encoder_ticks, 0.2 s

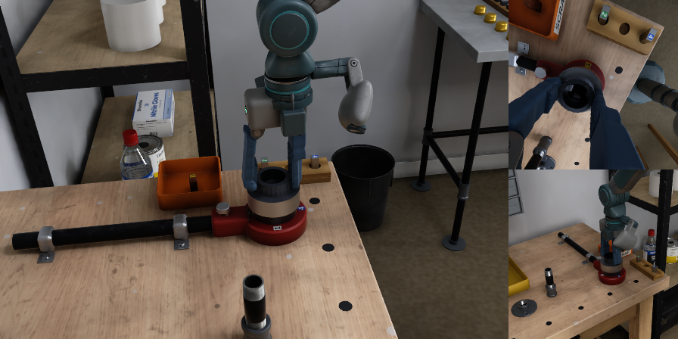R joints 16 40 95 -1 45 -95, 593 -163 92, -1 -1 -100, -98 19 1, 52. Torso joints 249. Camera 862 514 594, -25 -79 -55, -94 33 -5
2230,2504,3131,2040,2558,972,52,249

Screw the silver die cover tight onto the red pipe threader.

2218,2505,3127,2045,2558,1317,43,249
